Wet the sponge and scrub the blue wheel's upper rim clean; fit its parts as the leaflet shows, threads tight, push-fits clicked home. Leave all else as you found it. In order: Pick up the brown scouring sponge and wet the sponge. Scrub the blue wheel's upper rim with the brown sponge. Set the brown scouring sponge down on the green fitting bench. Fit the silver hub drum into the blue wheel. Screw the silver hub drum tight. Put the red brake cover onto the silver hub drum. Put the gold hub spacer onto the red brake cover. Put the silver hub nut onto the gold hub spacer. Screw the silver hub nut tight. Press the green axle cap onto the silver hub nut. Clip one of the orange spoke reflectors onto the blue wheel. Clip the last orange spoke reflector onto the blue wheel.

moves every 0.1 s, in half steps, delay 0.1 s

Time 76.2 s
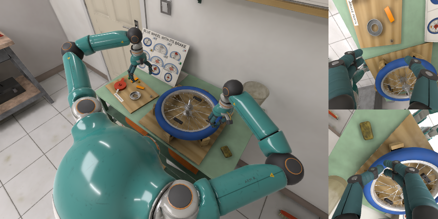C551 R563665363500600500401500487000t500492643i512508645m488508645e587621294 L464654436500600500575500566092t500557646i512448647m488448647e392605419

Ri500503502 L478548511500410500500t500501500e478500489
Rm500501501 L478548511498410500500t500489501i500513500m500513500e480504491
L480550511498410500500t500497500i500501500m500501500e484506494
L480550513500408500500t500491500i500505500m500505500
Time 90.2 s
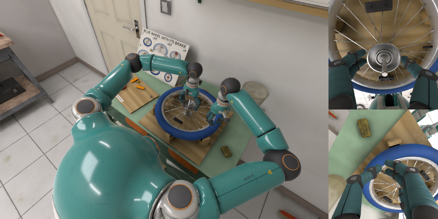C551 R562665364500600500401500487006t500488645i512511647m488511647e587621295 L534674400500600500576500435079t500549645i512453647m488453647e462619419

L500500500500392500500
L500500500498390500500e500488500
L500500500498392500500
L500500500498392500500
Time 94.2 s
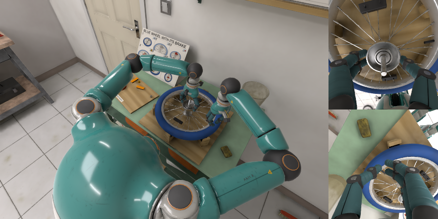C551 R562665364500600500401500487006t500488645i512511647m488511647e587621295 L534675400500600500552500414069t500545646i512458646m488459646e462619419

L502500504502608498500
L502498502502608498500e500496500
L502498502502610500500
L500500502500610500500
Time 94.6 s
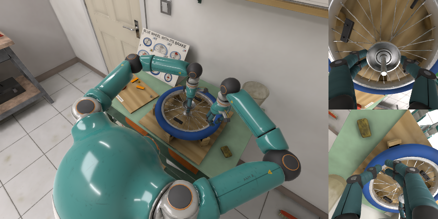C551 R562665364500600500401500487006t500488645i512511647m488511647e587621295 L534675400500600501462500407069t500545646i512458646m488459646e462620419

L500500502500608500500
L500498502502608498500
L500500500502606498500
L500500500502596500500
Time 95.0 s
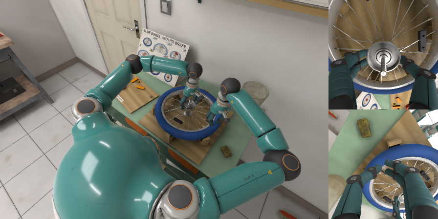C551 R563665364500600500401500487006t500488645i512511647m488511647e587621295 L534675400500600500407501464069t500545646i512458646m488459646e462621420

L500498500500578500500t500492500i500505500m500505500
L500498502500546500500t500498500i500502500m500502500
L498500502500508500500t500501500i500499500m500499500
L498500500500464500500t500503500i500498500m500498500
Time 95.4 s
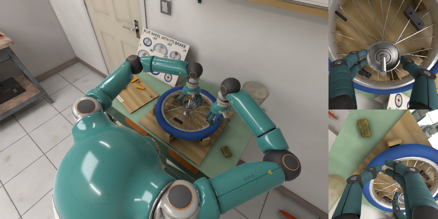C551 R563665364500600500401500487006t500488645i512511647m488511647e587621295 L534675400500600500400500499071t500546646i512457647m488457647e462621419

L500500500500428500500t500504500i500497500m500497500
L500500500500406500500
L500500500498396500500t500501500i500497500m500497500e498490500
L500500500498392500500
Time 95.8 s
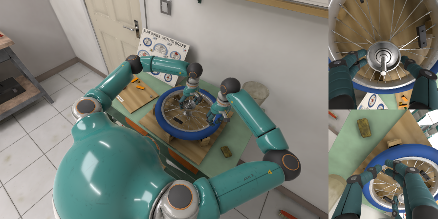C551 R562665364500600500401500487006t500488645i512511647m488511647e587621295 L534675400500600500421500438077t500549646i512454647m488454647e462620419

L500500500500390500500m500498500
L500500500500392500500
L500498498498392500500
L500500500498392500500
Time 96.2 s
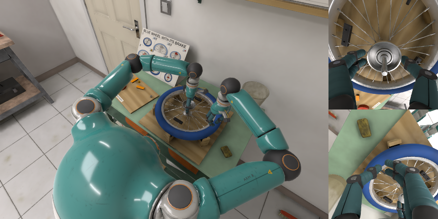C551 R562665364500600500401500487006t500488645i512511647m488511647e587621295 L534675400500600500493500400079t500549646i512453647m488453647e462619419

L500500500498392500500
L500500500498390500500
L500500500500390500500
L500500500500392502500
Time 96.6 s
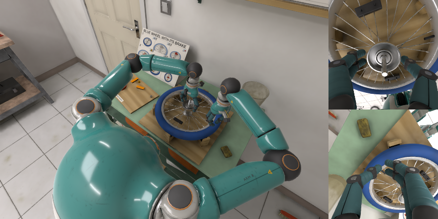C551 R562665364500600500401500487006t500488645i512511647m488511647e587621295 L534675400501600500569500427079t500549646i512453647m488453647e462619419

L500500500498394502500
L500500500498392500500
L500500500500392500500e498488500
L500500500498392500500
